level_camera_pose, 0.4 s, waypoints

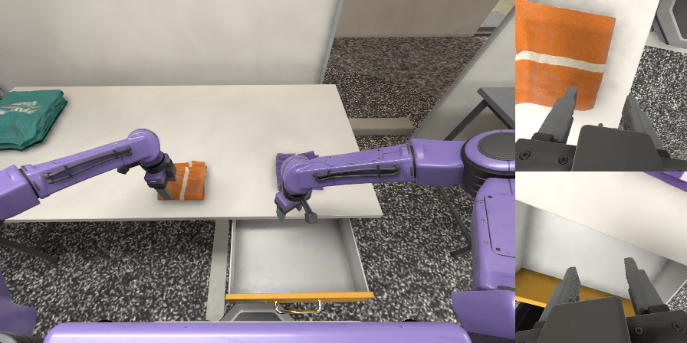R 101 650 310, 1 100 0, 84 -1 55, 58. L -295 640 393, 0 100 0, 1 0 -100, 59. Base. Head 0 54. Camera 1522, 0 81 58, 100 0 0
R525663327501600500584499555058 L426660348500600500501500400059 B500500500 E500500

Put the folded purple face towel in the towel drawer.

R524651369501600500600499505061
